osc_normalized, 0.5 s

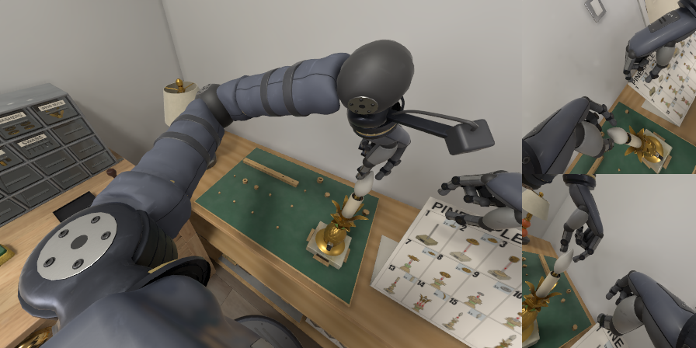R 498 -97 328, 36 34 -87, 63 60 49, 17, tips 15 25 125, 15 69 125, 6 43 74, -10 40 66, -21 39 59. L 458 43 347, 1 0 -100, -94 34 -1, 6, tips 5 -32 124, 26 -62 125, 7 -44 71, -10 -41 65, -21 -40 58. Base. Camera 113 51 613, 55 44 -71, 63 -78 0

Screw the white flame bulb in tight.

[0.000, 0.000, 0.000, 0.000, 0.000, 0.000, 0.65, 0.000, 0.000, 0.000, 0.000, 0.000, 0.000, 0.000, 0.000, 0.000, 0.000, 0.000, 0.000, 0.000, 0.000, 0.000, 0.000, 0.000, 0.000, 0.000, 0.000, 0.000, 1.00, 0.046, -0.070, -0.012, -0.030, 0.070, -0.012, 0.000, 0.000, 0.000, 0.000, 0.000, 0.000, 0.000, 0.000, 0.000, 0.000, 0.000, 0.000]
